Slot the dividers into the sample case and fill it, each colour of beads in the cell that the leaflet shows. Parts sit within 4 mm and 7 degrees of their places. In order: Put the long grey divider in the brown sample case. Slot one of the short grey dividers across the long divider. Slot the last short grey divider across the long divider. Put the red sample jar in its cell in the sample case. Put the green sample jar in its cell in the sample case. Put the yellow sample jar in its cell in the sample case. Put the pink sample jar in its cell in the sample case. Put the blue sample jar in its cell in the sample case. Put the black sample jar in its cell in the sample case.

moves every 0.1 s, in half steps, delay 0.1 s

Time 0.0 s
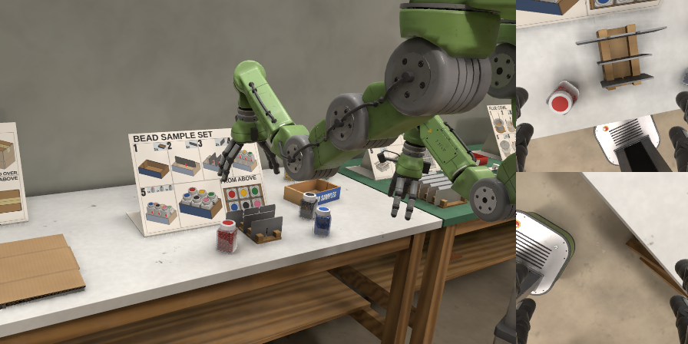C517 R608612563492600505519496598126t518426647i518574647m482574647r482426647e639580493 L500593556505599512594491534126t518574647i518426647m482426647r482574647e533561488

R500498498 L500498496
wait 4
Le500496500
Le500496500
Le500496500
Le506470490
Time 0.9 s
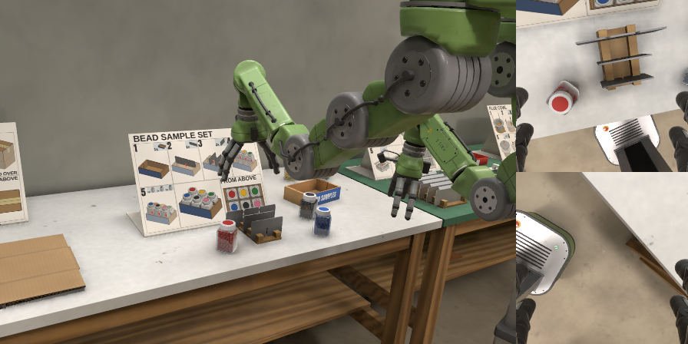C517 R608612563492600505519496598126t518426647i518574647m482574647r482426647e639579493 L500593556505599512594491534126t518574647i518426647m482426647r482574647e533561488

Le506462488
Le509452486
Le511442482
Le513430479
Le515418477
Le515404473
Le517390471
Le517392471
Le517402473
Rt500502500i500498500m500498500r500502500 Le515410475
R498500498500496500500t500508500i500492500m500492500r500508500 L500496494500496500500e515412473
R494500496500490498500t500512500i500488500m500488500r500512500 L499496488500490498500
R488498496500482496500t500511500i500489500m500489500r500511500 L493494478500480498500
R482498495502476494500t500508499i500489499m500489499r500511499 L489492472500474498500
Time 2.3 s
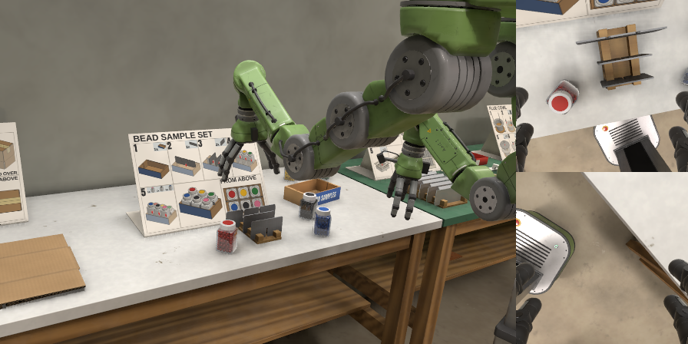C517 R607612563493600505516496599115t518434647i518566647m482566647r482434647e639579493 L500593556505599512593491536126t518574647i518426647m482426647r482574647e533561487

R476498495502468494500t500506500i500489500m500489500r500511500 L487490465502470496500
R472498495502464492500t500505500i500489500m500489500r500511500 L486490461502464494500
R472498495502462492500t500506500i500488500m500488500r500512500 L484490459500462494500
R472500495502462494500t500507500i500489500m500489500r500511500 L486492459500462496500
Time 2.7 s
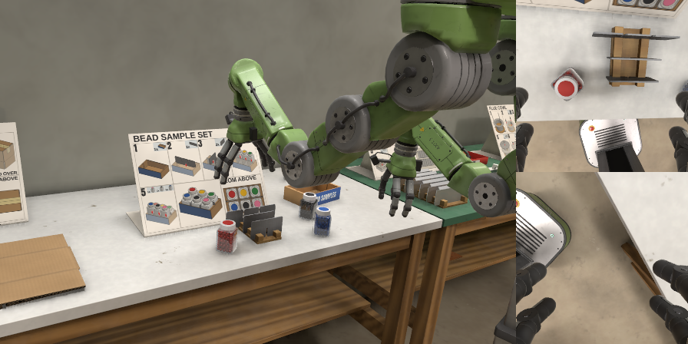C517 R603612562496600505494495600092t518444647i518552647m482552647r482448647e639577495 L497591550505599514582488556126t518574647i518426647m482426647r482574647e532564483

R474498497502462494500t500508500i500489500m500489500r500511500 L486490459500462496500
R474498495502462494500t500509500i500488500m500488500r500512500 L486490459502462496500
R472498495504462494500t500509500i500488500m500488500r500512500 L484490459502462496500
R472500493504462496500t500509500i500488500m500488500r500512500 L486492459502462496500
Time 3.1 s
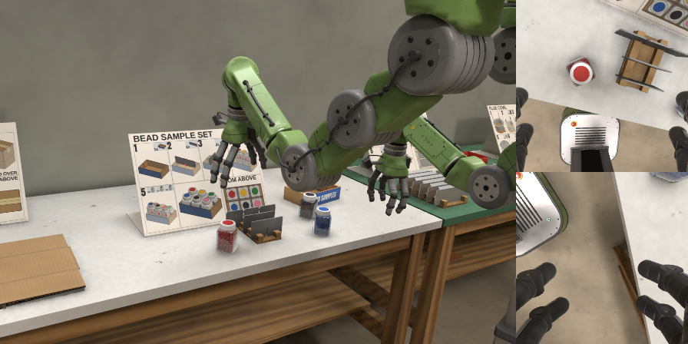C517 R597612562500600506467495594069t518453647i518538647m482538647r482462647e638573497 L493589542504599517564485576126t518574647i518426647m482426647r482574647e532563477

R472498495504462496500t500510500i500488500m500488500r500512500 L486490461502462496500
R474498495504462496500t500512500i500487500m500487500r500513500e485534517 L486490461502464496500e537380433
R474498495504462496500t500512500i500488500m500488500r500512500 L486490461502464496500e539376434
R472498497504462498500t500512500i500494500m500494500r500506500 L486488459504462498500e541386432
